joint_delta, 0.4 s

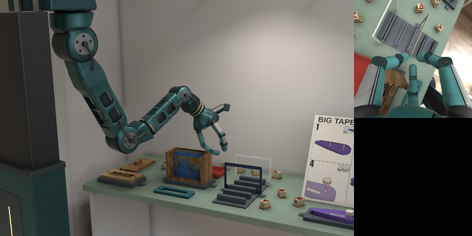R joints 10 19 102 -10 -73 145, 551 -178 153, 9 -54 -84, -98 -20 2, 19, tips 0 -19 152, 15 9 152, -16 9 152. Torso joints 717. Camera -788 -1144 642, 73 64 -22, 65 -76 -2

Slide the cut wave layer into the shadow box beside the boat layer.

R598546409578549410499t500500500i500501500m500499499
